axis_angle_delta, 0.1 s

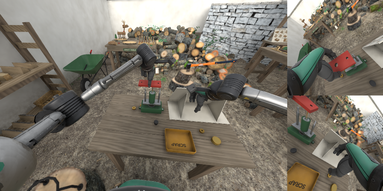R 458 -223 242, 0 -2 -100, 100 -3 0, 55, tips 15 13 124, 23 82 125, 6 83 125, -10 41 65, -21 39 59. L 576 14 288, 0 0 -100, -100 1 0, 47, tips 14 -17 124, 24 -79 125, 6 -79 125, -10 -43 56, -22 -42 51. Base. Head 5 40. Camera 102 7 610, 74 7 -67, 9 -100 0

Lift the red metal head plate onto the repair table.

right position: 0.3 3.4 4.9; rotation: 0.12 0.85 0.51 0.1; gripper: 5.7; thumb: 0.0 -0.2 0.0; index: 0.1 0.1 0.0; middle: 0.0 0.1 0.0; ring: 0.0 0.0 0.1; little: 0.0 0.0 0.1
left position: -3.6 2.1 -2.9; rotation: 0.19 0.98 0.03 0.3; gripper: 3.3; thumb: 0.5 -4.5 -1.8; index: -0.2 2.6 -0.6; middle: -0.1 2.4 -0.8; ring: 0.0 0.0 0.0; little: 0.1 0.1 0.1
base: 0.0 0.0 0.0
